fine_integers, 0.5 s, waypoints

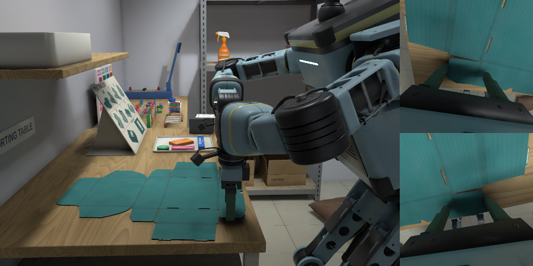R 372 -105 27, 1 6 -100, -7 -100 -6, 82. L 392 185 26, 1 -5 -100, -5 -100 5, 82. Base. Camera 476 1060 439, -1 -97 -25, -100 1 -1
37213,-10535,2689,-30765,1074,-72,8172,39156,18528,2595,30925,-840,192,8191,0,0,0

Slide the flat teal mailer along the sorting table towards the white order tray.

34321,-13866,2788,-30572,-84,-6,8000,34066,14074,2666,30674,261,65,8000,-3,-14,0
